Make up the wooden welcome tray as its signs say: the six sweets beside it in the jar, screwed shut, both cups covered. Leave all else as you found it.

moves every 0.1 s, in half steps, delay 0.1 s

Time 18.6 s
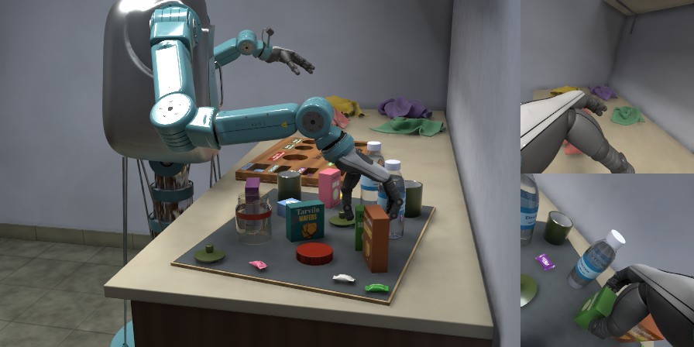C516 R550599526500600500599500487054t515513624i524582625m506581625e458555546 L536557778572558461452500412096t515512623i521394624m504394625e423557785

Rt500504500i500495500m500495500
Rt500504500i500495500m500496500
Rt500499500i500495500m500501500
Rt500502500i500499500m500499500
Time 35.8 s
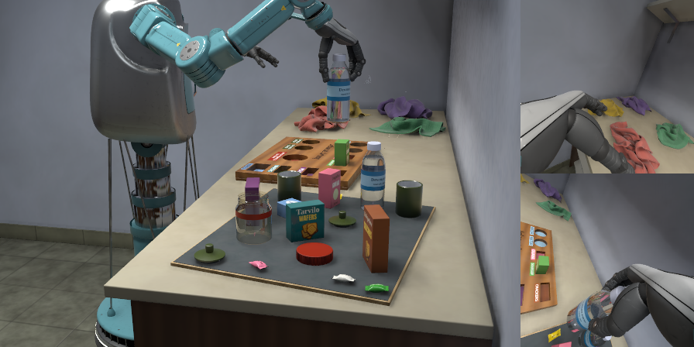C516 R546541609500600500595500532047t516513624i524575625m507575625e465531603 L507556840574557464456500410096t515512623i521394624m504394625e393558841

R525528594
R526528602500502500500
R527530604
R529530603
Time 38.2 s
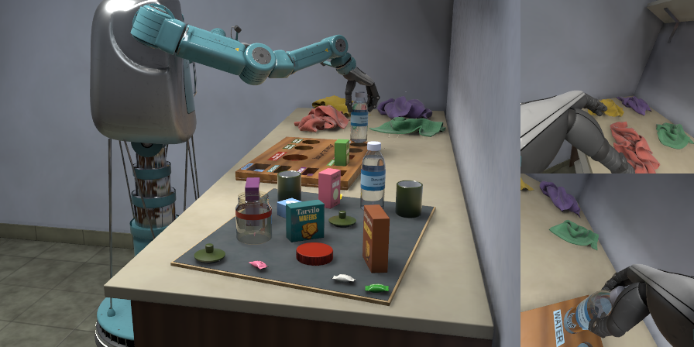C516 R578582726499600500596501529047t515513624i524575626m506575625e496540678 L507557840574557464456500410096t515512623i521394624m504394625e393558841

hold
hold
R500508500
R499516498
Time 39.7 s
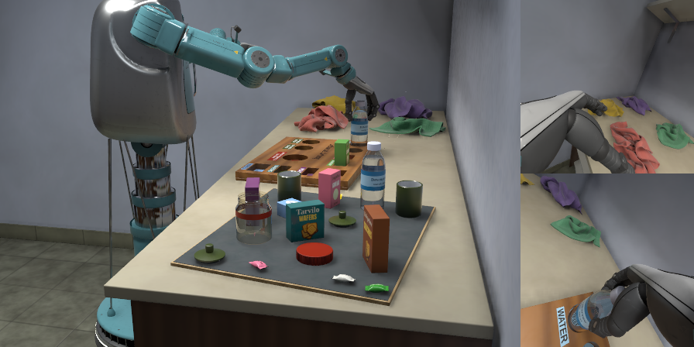C516 R578589726500600500596500529047t515513625i524575626m506575625e495543679 L507557840574557464456500410096t515512623i521394624m504394625e393558841

Rt500499500i500502500m500501500
Rt500499500i500502500m500502500
Rt500499500i500503500m500503500
Rt500496500i500507500m500507500
Rt500493500i500510500m500509500
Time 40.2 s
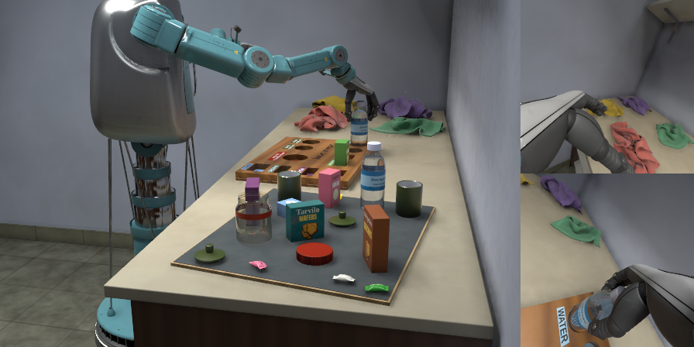C516 R578589726499600500596501529053t515510625i524578626m506578626e495543679 L507557840574557464456500410096t515512623i521394624m504394625e393558841

Rt500496500
Rt501500500
R500496500i499501500
R500482500t500502500
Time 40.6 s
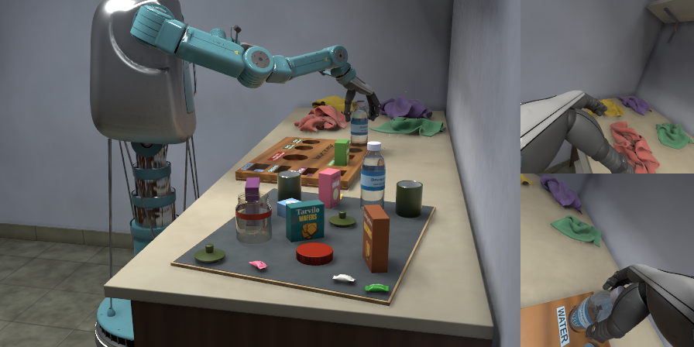C516 R578589726499600500596501529067t515505625i524587626m506587626e495543679 L507557840574557464456500410096t515512623i521394624m504394625e393558841

R500464500
R500440500
R500422500
R499426492500502500500
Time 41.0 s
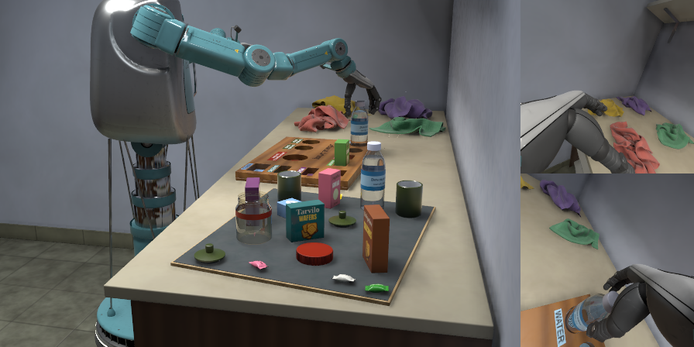C516 R578582726500600500596500529065t515507625i524587626m506587626e496541678 L507557840574557464456500410096t515512623i521394624m504394625e393558841

R497442479500504500500t500498500i500502500m500503500
R495464450500508500500e506500454
R494478422500510500500
R490490399500512500500
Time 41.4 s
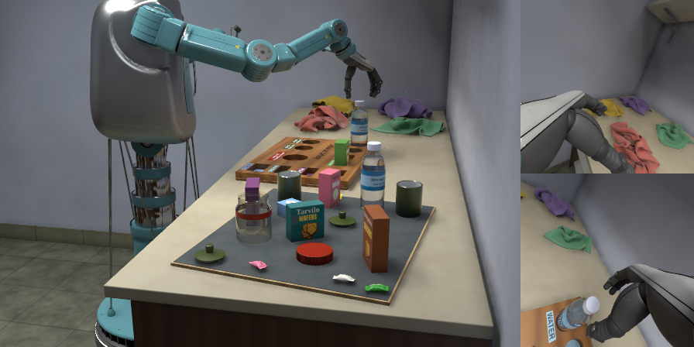C516 R577569721500600500597500526068t515506625i524589626m506589626e497538673 L507557840574557464456500410096t515512623i521394624m504394625e393558841

R489498391501514502500
R488500389501516502500
R488502389500516500500
R488502389500518500500
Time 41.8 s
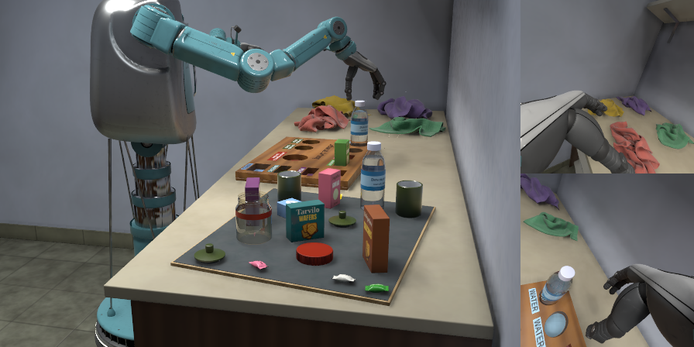C516 R575568699500600500599500516069t515505625i524589626m506590626e495543656 L507557840574557464456500410096t515512623i521394624m504394625e393558841

R488502389498518501500
R488500389498520501500
R488500389500520500500
R488502389500520500500
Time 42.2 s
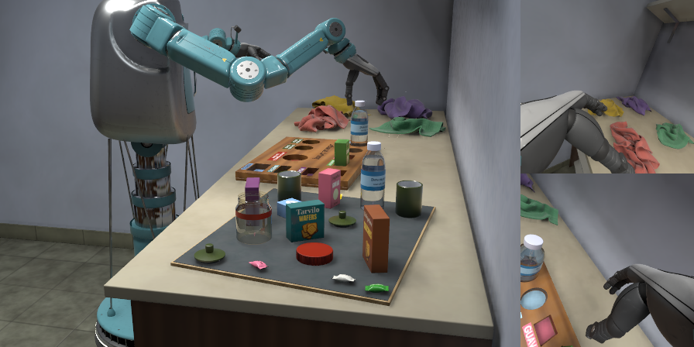C516 R573568675500600500600500503069t515505625i524589626m506590626e489547642 L507557840574557464456500410096t515512623i521394624m504394625e393558841

R489502391500520500500e472496442
R489502391500520500500e473492444
R490502389498520501500
R489502391498520501500
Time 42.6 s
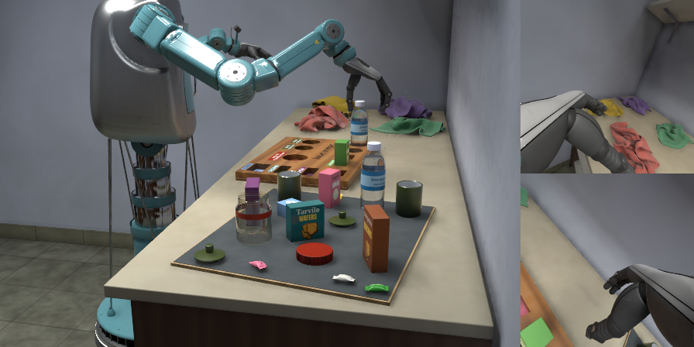C516 R570568652501600500599500488069t515505625i524589626m506590626e483547629 L507557840574557464456500410096t515512623i521394624m504394625e393558841

R489500391500520500500
R488502389500520500500
R488500389500520500500
R488502389500518500500
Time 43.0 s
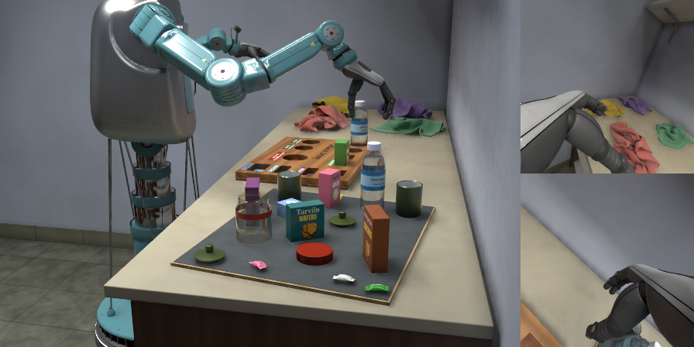C516 R568568629500600500596500473069t515505625i524589626m506590626e477545620 L507557840574557464456500410096t515512623i521394624m504394625e393558841

R490500389500518500500
R488502389498518501500
R489500391498516501500
R488500396498514501500
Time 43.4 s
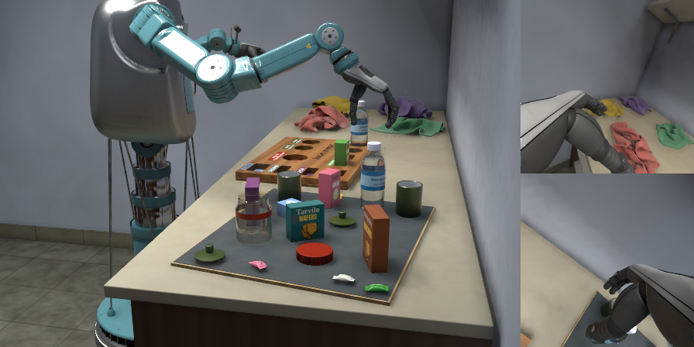C516 R565569605500600500592500461069t515505625i524589626m506590626e473542615 L507557840574557464456500410096t515512623i521394624m504394625e393558841

R490500404499512498500
R493502426499508498500
R495502450
R498500475498502501500
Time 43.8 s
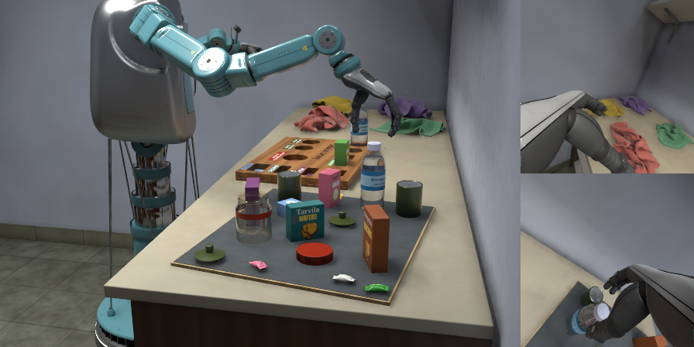C516 R563569585500600500588500453069t515505625i524589626m506590626e473538612 L507556840574557464456500410096t515512623i521394624m504394625e393558841

hold
hold
hold
R500516500
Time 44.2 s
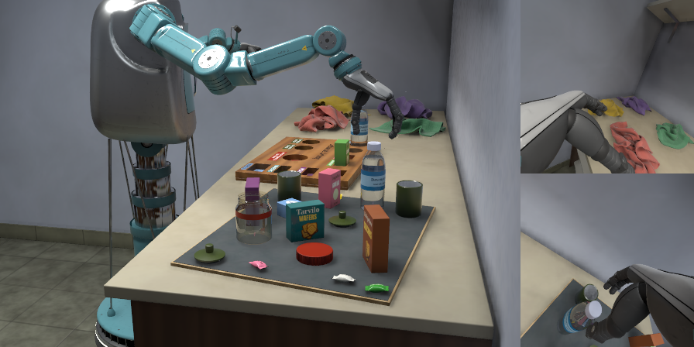C516 R563569582500600500588500452069t515505625i524589626m506590626e473537612 L507557840574557464456500410096t515512623i521394624m504394625e393558841

R500534500
R500554500
R500562500
R500564500
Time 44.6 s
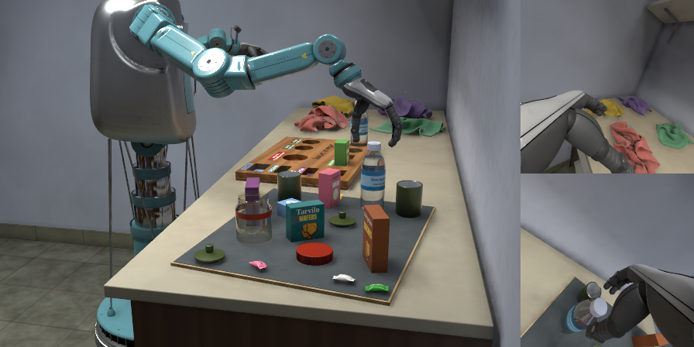C516 R563575582500600500588500452069t515505625i524589626m506590626e473539612 L507557840574557464456500410096t515512623i521394624m504394625e393558841

R500558500
R500542500
R500528500
R500514500
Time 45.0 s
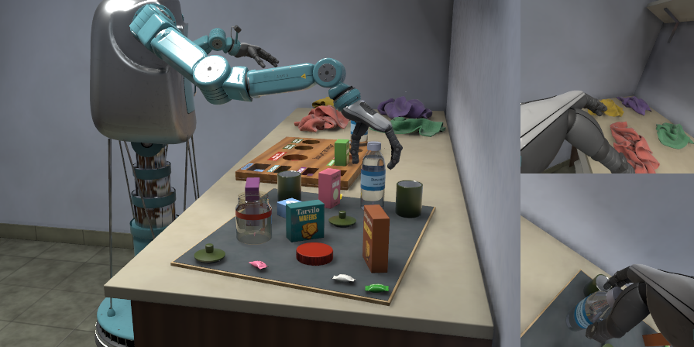C516 R563587582500600500588500452069t515505625i524589626m506590626e472543614 L507557840574557464456500410096t515512623i521394624m504394625e393558841

hold
hold
Rt500502500i500499500m500497500
Rt500504500i500497500m500495500
hold
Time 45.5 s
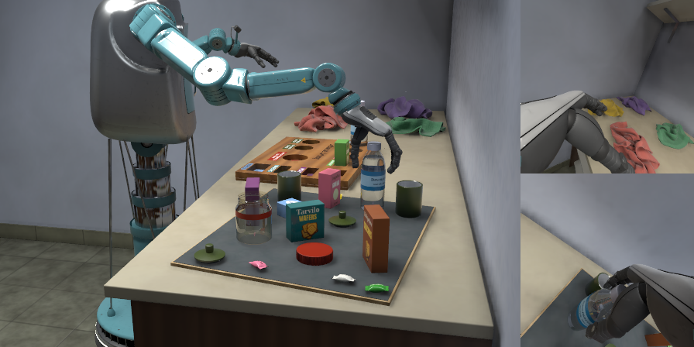C516 R563589582500600500588500452069t515505625i524589626m506589626e472544614 L507557840574557464456500410096t515512623i521394624m504394625e393558841

Rt500504500i500497500m500495500
Rt500503500i500496500m500495500
Rt500503500m500495500
Rt500504500i500496500m501495500
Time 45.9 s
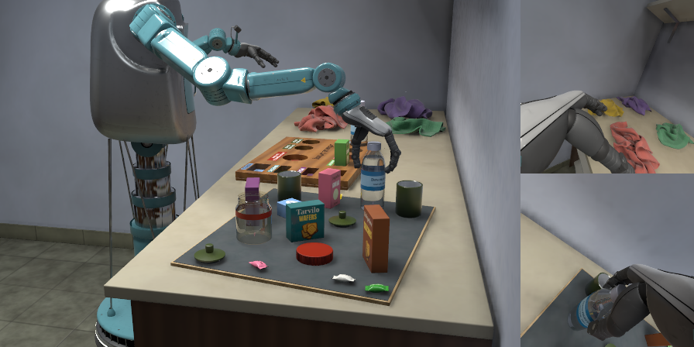C516 R563589582500600500588500452059t515510625i524585626m506582626e472544614 L507557840574557464456500410096t515512623i521394624m504394625e393558841

Ri500496500m501495500
Rt500504500i500496500m500499500
Rt500499500i500495500
Ri500495500
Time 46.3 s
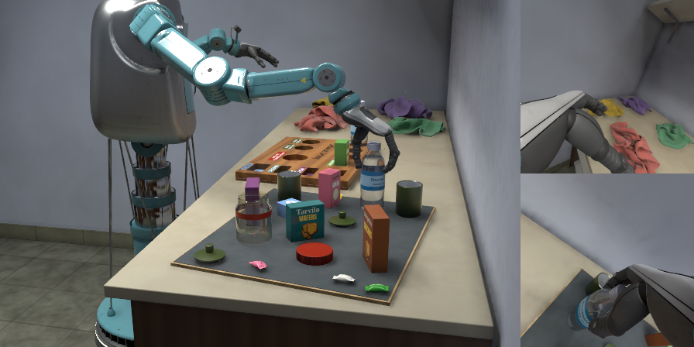C516 R563589582500600500588500452052t515513625i523580626m507579626e472544614 L507557840574557464456500410096t515512623i521394624m504394625e393558841

Rt500502499i500499499m500498499
Rt500510499i500498499m500495499
Rt501516498i500495499m500493498
R500496500t501517498i499493499m500492498
R500486500t501516498i499491499m500491498
